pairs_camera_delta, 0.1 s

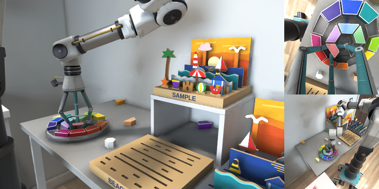R -251 124 801, 2 97 23, 67 -18 72, 31, tips 0 -20 198, 22 14 200, -18 9 198. Base. Camera 346, -2 -97 -24

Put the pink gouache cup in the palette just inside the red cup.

position x=+0 y=+5 z=+1 rotation rx=+0.1 ry=-0.1 rz=+0.0 grip=-15 thumb thumb_x=+0 thumb_y=+4 thumb_z=-1 index index_x=-9 index_y=-7 index_z=-3 middle middle_x=+5 middle_y=+0 middle_z=-1 | base forward=+0 left=+0 turn_left=+0.0
